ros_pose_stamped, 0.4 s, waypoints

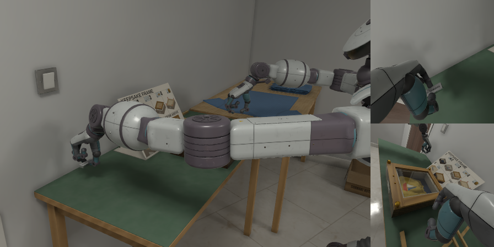R 707 -326 149, 0 1 -100, 71 71 0, 16, tips 25 32 134, 26 83 136, 9 54 93. L 1015 415 76, 2 -1 -100, -99 -14 -2, 7, tips 24 -38 133, 27 -74 135, 9 -56 79. Base. Camera 156 1126 637, 48 -81 -34, -85 -52 3
right_pose: {position: {x: 0.7074, y: -0.3264, z: 0.1491}, orientation: {x: -0.383, y: -0.924, z: -0.003, w: 0.003}}
right_gripper: {position: 0.0163}
right_thumb: {thumb_x: 0.0245, thumb_y: 0.0320, thumb_z: 0.1337}
right_index: {index_x: 0.0260, index_y: 0.0833, index_z: 0.1357}
right_middle: {middle_x: 0.0089, middle_y: 0.0541, middle_z: 0.0930}
left_pose: {position: {x: 1.0147, y: 0.4152, z: 0.0759}, orientation: {x: -0.754, y: 0.657, z: -0.009, w: 0.003}}
left_gripper: {position: 0.0066}
left_thumb: {thumb_x: 0.0245, thumb_y: -0.0377, thumb_z: 0.1328}
left_index: {index_x: 0.0270, index_y: -0.0736, index_z: 0.1349}
left_middle: {middle_x: 0.0090, middle_y: -0.0557, middle_z: 0.0787}
base: {forward: 0.0000, left: 0.0000, turn_left: 0.000}

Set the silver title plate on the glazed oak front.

right_pose: {position: {x: 0.7080, y: -0.3265, z: 0.1479}, orientation: {x: -0.383, y: -0.924, z: -0.002, w: 0.004}}
right_gripper: {position: 0.0172}
right_thumb: {thumb_x: 0.0246, thumb_y: 0.0322, thumb_z: 0.1336}
right_index: {index_x: 0.0260, index_y: 0.0833, index_z: 0.1358}
right_middle: {middle_x: 0.0089, middle_y: 0.0541, middle_z: 0.0931}
left_pose: {position: {x: 0.8904, y: 0.3242, z: 0.1367}, orientation: {x: -0.747, y: 0.665, z: -0.006, w: 0.002}}
left_gripper: {position: 0.0000}
left_thumb: {thumb_x: 0.0250, thumb_y: -0.0416, thumb_z: 0.1316}
left_index: {index_x: 0.0276, index_y: -0.0698, index_z: 0.1333}
left_middle: {middle_x: 0.0090, middle_y: -0.0557, middle_z: 0.0786}
